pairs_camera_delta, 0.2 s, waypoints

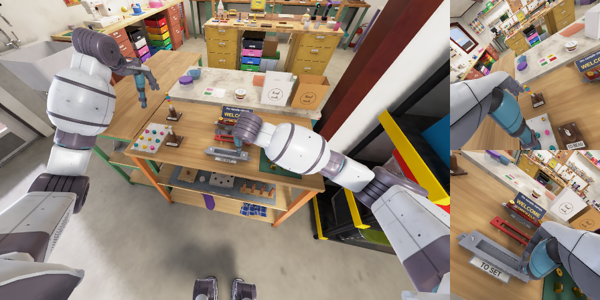R 72 -9 733, -2 68 73, 20 -72 67, 4, tips 21 42 153, 24 76 155, 9 56 79. L -341 -250 680, 0 62 79, -6 78 -62, 119, tips 21 13 152, 30 -130 154, 6 -130 154. Base. Camera 1477, 0 -62 -79

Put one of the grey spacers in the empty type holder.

R: position x=+0 y=+8 z=+5 rotation rx=-0.5 ry=+0.9 rz=+1.2 grip=-4 thumb thumb_x=+3 thumb_y=+15 thumb_z=-4 index index_x=+2 index_y=-13 index_z=-4 middle middle_x=+0 middle_y=+0 middle_z=+0 | L: position x=+0 y=+0 z=+0 | base forward=+0 left=+0 turn_left=+0.0
